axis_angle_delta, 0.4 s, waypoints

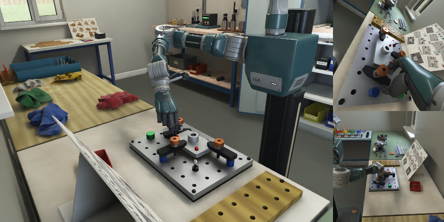R 460 -131 35, 1 0 -100, 37 93 0, 39, tips 15 19 124, 24 73 125, 6 73 125, -10 40 66, -21 39 60. Base. Camera 965 540 484, -54 -74 -41, -80 60 -4

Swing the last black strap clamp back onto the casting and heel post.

position: 0.0 0.0 -1.8; gripper: 2.8; thumb: 0.1 0.3 0.0; index: -0.1 -0.2 0.0; middle: 0.0 -0.2 0.0; ring: 0.0 0.0 0.1; little: 0.0 0.0 0.1
base: 0.0 0.0 0.0
